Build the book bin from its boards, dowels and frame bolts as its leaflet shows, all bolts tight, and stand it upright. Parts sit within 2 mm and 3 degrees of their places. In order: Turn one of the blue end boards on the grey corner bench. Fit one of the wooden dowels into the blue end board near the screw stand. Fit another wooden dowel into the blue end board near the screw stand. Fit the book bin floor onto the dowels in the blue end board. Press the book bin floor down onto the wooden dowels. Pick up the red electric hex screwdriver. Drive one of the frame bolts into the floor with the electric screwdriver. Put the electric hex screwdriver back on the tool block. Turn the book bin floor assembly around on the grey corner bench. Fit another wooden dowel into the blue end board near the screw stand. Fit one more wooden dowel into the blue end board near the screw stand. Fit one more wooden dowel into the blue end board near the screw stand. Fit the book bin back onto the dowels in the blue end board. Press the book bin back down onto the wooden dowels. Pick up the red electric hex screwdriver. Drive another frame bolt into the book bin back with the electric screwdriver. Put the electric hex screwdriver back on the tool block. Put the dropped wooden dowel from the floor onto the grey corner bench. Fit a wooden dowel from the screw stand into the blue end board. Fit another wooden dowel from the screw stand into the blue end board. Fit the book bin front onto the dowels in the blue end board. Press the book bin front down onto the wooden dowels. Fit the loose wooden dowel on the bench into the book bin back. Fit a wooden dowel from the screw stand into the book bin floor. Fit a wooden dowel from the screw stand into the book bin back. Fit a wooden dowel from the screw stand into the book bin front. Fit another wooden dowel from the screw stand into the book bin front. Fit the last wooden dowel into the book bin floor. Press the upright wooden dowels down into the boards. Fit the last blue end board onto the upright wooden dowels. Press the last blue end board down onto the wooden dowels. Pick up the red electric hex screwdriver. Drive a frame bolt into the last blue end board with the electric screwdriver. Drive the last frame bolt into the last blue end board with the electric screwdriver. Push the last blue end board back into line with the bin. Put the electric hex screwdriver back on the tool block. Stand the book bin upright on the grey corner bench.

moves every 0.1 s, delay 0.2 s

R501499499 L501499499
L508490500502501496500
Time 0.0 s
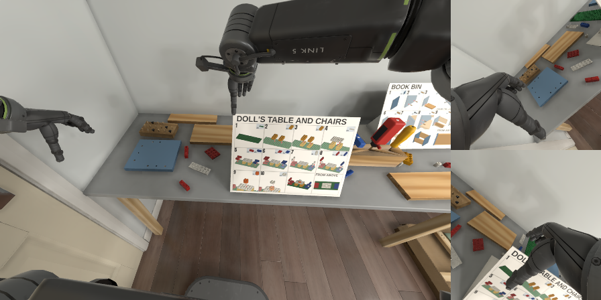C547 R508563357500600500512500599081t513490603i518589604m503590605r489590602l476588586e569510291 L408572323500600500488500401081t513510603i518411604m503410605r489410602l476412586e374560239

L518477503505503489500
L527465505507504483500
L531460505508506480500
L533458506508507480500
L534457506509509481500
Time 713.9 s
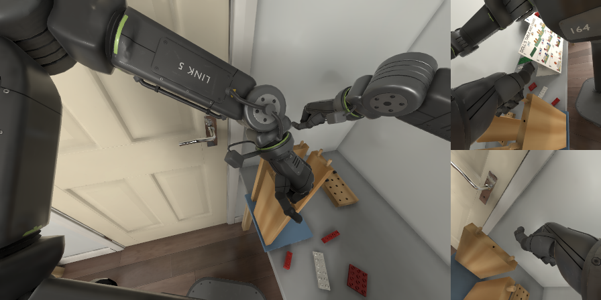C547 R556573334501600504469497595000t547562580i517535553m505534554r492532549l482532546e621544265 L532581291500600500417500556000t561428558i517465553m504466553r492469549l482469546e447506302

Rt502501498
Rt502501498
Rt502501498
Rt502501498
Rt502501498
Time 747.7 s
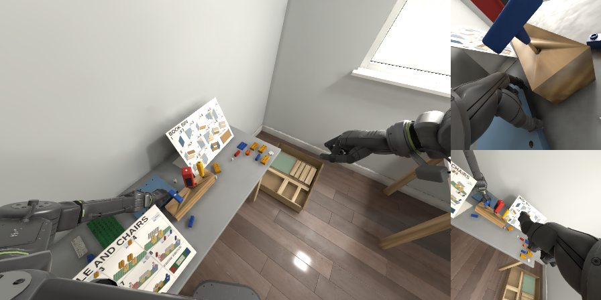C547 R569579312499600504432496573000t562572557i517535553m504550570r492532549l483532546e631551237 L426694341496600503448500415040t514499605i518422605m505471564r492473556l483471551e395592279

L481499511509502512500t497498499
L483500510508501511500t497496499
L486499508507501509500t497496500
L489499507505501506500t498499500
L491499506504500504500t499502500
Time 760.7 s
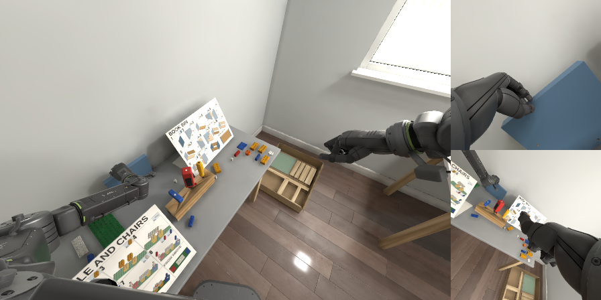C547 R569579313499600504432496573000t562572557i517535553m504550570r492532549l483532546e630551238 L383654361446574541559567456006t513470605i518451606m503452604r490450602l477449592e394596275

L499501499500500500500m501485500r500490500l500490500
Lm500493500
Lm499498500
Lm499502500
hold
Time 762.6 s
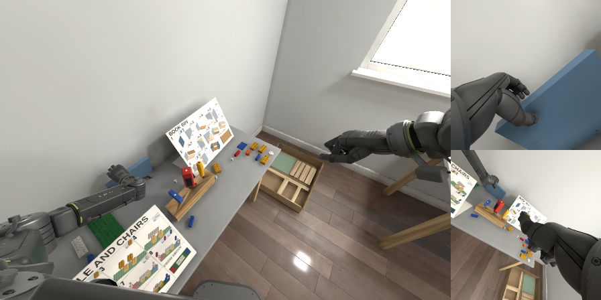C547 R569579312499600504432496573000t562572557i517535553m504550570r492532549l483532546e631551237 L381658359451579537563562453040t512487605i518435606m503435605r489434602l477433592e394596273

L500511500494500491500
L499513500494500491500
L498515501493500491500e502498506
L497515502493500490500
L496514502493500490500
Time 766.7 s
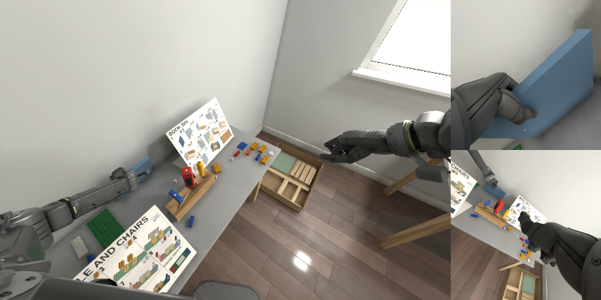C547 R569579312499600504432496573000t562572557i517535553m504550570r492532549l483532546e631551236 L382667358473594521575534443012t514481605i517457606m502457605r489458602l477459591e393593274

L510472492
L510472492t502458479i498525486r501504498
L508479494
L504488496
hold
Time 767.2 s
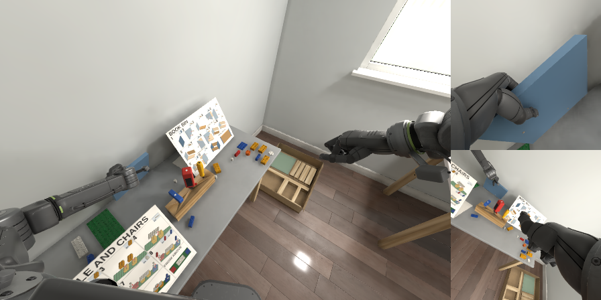C547 R569579312499600504432496573000t562572557i517535553m504550570r492532549l483532546e631551236 L385657356473594520575534443011t515480604i517456606m502458604r490459601l478460591e388588271

L501497499
hold
Lt500459480i499512495m502503496r501502497
Li501492501r501501497
Li501493501
Lt499464482i501501499m502511493r501505497
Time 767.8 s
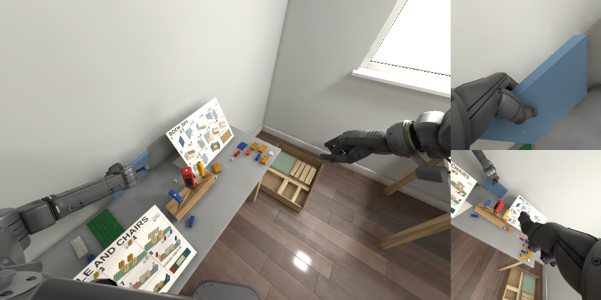C547 R569579312499600504432496573000t562572557i517535553m504550570r492532549l483532546e631551236 L386655355473594520575534443011t515480604i517455606m502457605r490459601l478460591e387587271

Li500507498m502515491l501501500
Lt497469483i500505499l502502499
hold
hold
hold
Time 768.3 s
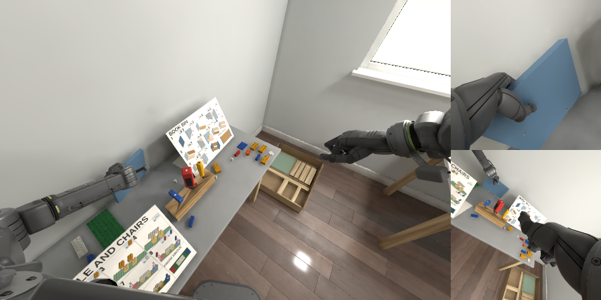C547 R569579312499600504432496573000t562572557i517535553m504550570r492532549l483532546e631551237 L386655355473594520575534443011t517472603i518446607m503451605r490455601l477458592e387587271

hold
Rt502498501i500498503
Rt509484513i500495522m500501506r500498504l499500501
Rt506463529i500510544m500507520r500497520l501497510
Rt487444541i501543549m500524532r498521548l498503532
Rt454436536i500554531m500534530r498550549l496530544
Rt446449519i500546507m500531515r498561531l490553532
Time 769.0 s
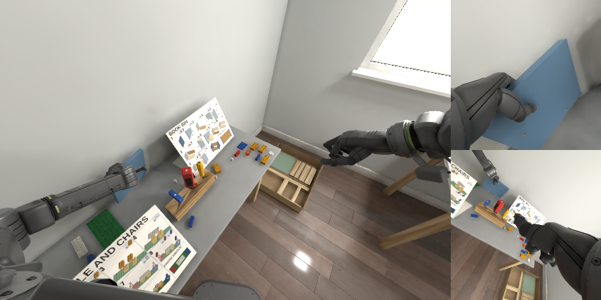C547 R569579312499600504432496573000t570559569i517530575m504550577r492529555l483531548e631551237 L386655355473594520575534443012t517472603i518445608m502452605r490455601l478459591e387587271

Rl495553511
Rm500509499l504531496
Rt492496499l503513495
R499501503501501502500t496507501i500497500m500493500r500495500l503493503 L502494497
R495504511502504506500t498512501i500492500m500487500r500488500l502494503 L506487494
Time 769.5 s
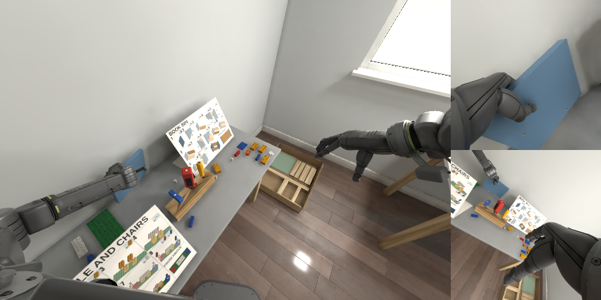C547 R569579312499600504432496573081t518492604i517585606m504586605r490587603l474579590e631551237 L386655355473594520575534443012t517472603i518445608m502452605r490455601l478459591e387587271

R491506518503506509500t499512501i501492499l501492504 L510480491
R490507520504507511500t500508500m500495500r500490500l500497501 L512477490
R490508520505507512500t500504499i500500499m500495500r500496500l500497501 L519476491498502497500i500505499
R490508519505507513500t500501499i500499500m500499500r500496500 L529474495495505492500i501502499
R490507518505507513500t500505500i500491500m500494500 L537471499492509488500i501500499
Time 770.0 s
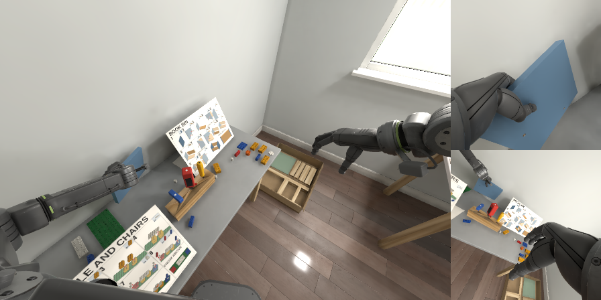C547 R566581318491599507436489576060t513503606i518576605m504577605r490577602l477576591e631551239 L388650353473594521575534443011t517472603i518445608m502452605r490456600l478460591e386584270

R491507516504507513500t500501500i500497500m500498500 L541469502490512487500i501499500
R492507515504506513500t500506500i500497500m500498500 L541468504490515487500i500499500e496484506
R493507514505506513500t500499499i500503500m500501500 L539466506492517489500t496471484
R494506512505505513500 L536464509494519490500
R494506511505505513500 L534463513496521492500
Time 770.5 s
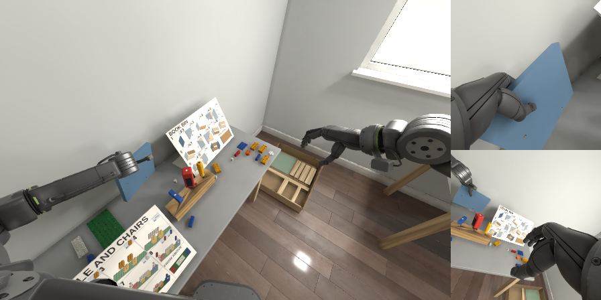C547 R561584327473595514448473581053t513506605i518571605m504572605r490573602l477575592e630554242 L403639353489599512571516431012t518470603i518441608m502452605r490457600l479460590e383579270

R495506510505505513500t500499500 L532462516498522493500
R495506509505505513500 L530462519500522495500
R496505508505505513500 L528462522502522496500
R497504507505505513500 L527461525504522497500
R498504506505505513500 L527461526506521498500
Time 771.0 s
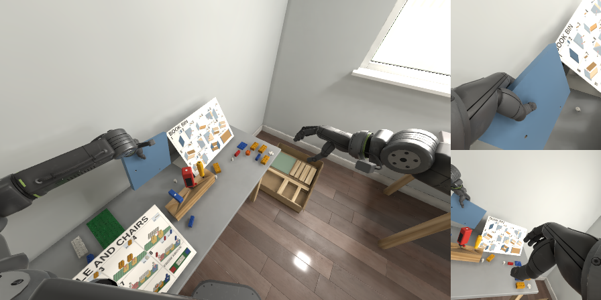C547 R558586333457587523461458582055t513506604i518573605m504573605r490573602l477575592e630556243 L418624359503600506548504412012t518470603i518440608m501452605r490458600l479460590e383574273

R498503506506505513500 L527461527508521499500
R498503505506504513500 L528462527510521499500
R499502504506504513500 L528462527510520500500
R499501503506503513500 L530463527511519500500
R500501502506503513500 L533463526511519501500e516497523
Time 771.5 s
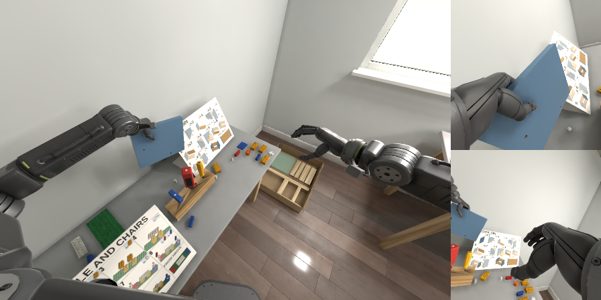C547 R556588336443575534476446581055t513506604i518573605m504573605r490573602l477575592e630559243 L430608371508599512518511402012t518470603i518440608m501452605r490458600l479460590e387574280

R501500502506504513500 L537465525512519501500
R502500502507504513500 L541465524512519501500
R504500503507504513500 L546468522512519501500
R505500503506504514500 L549470519511518501500
R505500503506503514500 L552473514510517501500
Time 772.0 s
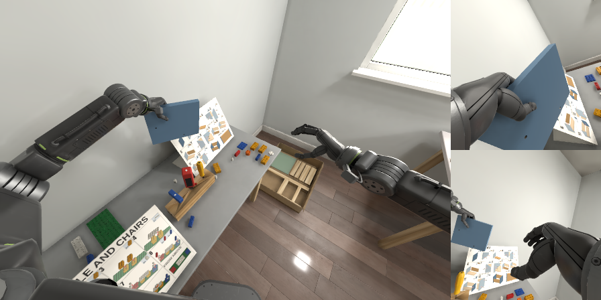C547 R555588338432559542492436576055t513506604i518573605m504573605r490573602l477575592e628572240 L444594383512596524489526404012t518470603i518440608m501452605r490458600l479460590e394573290

R505500503506503514500 L555475510509516501500
R506500504506503513500e488528498 L557478506508516501500
R506500504505503513500e488526499 L559480502507516500500
R506500505505503513500 L559483498506515500500
R506501506504502514500 L559486493505515501500
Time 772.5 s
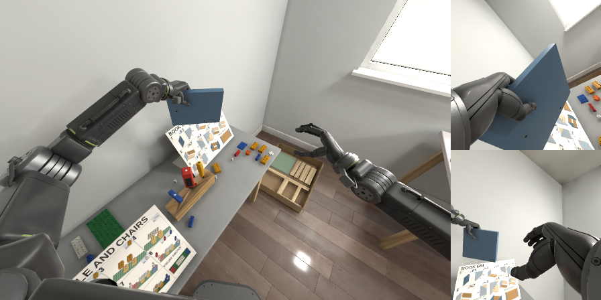C547 R557587341423540550509429570055t513506604i518573605m504573605r490573602l477575592e624584238 L467583391517593533464537414012t518470603i518440608m501452605r490458600l479460590e405573301

R507502507504502514500 L558488490504514501500e530496517
R508503508503501514500 L559490487503514501500e530494516
R508504508503501514500 L558492483502514501500
R508504509503500514500 L557494479501513501500
R507506509502500515500 L555496475500513502500
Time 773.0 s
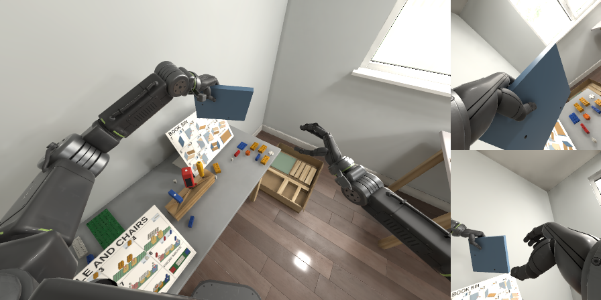C547 R560588345419521554526429566055t513506604i518573605m504573605r490573602l477575592e620592238 L493578389522591535445541427012t518470603i518440608m502452605r490458600l479460590e418571309

R506507510502499515500 L554498472500513502500
R506509510501498514500 L549500472499512502500
R506510511500497514500 L543500473499510502500
R505510511500497514500 L534500477499508502500
R504511511500497514500 L525500481499507501500
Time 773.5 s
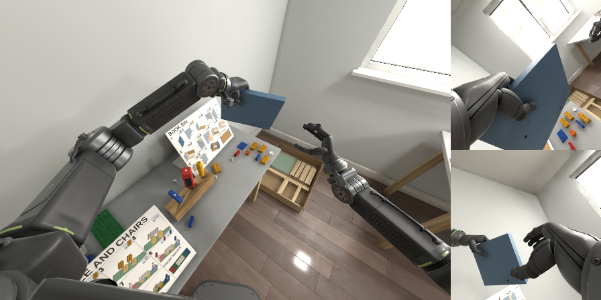C547 R563590349416501554540434564055t513506604i518573605m504573605r490573602l477575592e616597243 L518577380525592530431539439012t518470603i518440608m502452605r490458600l479460590e431571313

R503509508499497511500 L515500487
R501505504 L507499492500502500500
L501498496
hold
hold
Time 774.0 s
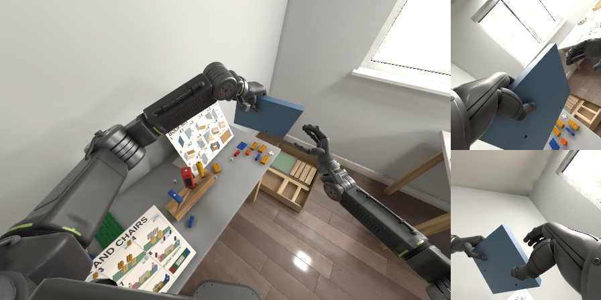C547 R566594354414486550548443566055t513506604i518573605m504573605r490573602l477575592e612600248 L529578373526593527425536445012t518470603i518440608m502452605r490458600l479460590e437570315

hold
hold
hold
L497497498
hold
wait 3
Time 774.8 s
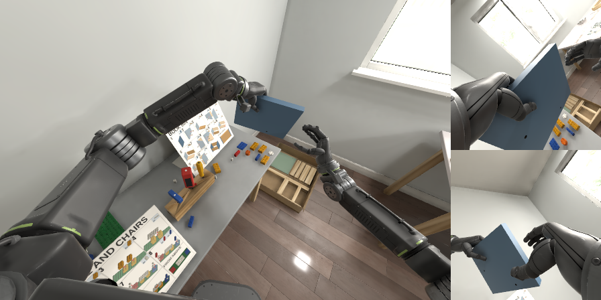C547 R566594354414486550548443567055t513506604i518573605m504573605r490573602l477575592e612600248 L529578372525593527425536445012t518470603i518440608m502452605r490458600l479460590e437570315

R496498511502494500500
R494496523503488499500
R490494530502485498500
R487494529502486498500
R483493523501490498500
